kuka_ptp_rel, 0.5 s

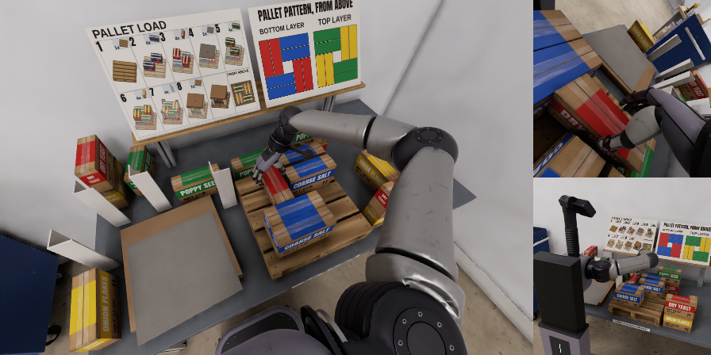R joints 102 56 63 88 -57 -65 -70, 488 -204 192, -3 -20 -98, -2 98 -20, 63, tips 13 1 104, 17 76 106, 3 76 106, -10 77 103. Torso joints 726. Base. Head -23 53. Camera 120 -31 730, 56 -23 -80, -39 -92 0

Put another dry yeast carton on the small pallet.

PTP_REL {A1 7.49, A2 7.83, A3 -1.16, A4 5.35, A5 -0.97, A6 -2.58, A7 6.16}
GRIP(75.2)
SET_thumb({thumb_x -0.1, thumb_y -1.3, thumb_z 0.6})
SET_index({index_x 0.0, index_y 3.4, index_z 0.1})
SET_middle({middle_x 0.1, middle_y 3.3, middle_z 0.1})
SET_ring({ring_x 0.0, ring_y 1.9, ring_z -0.8})
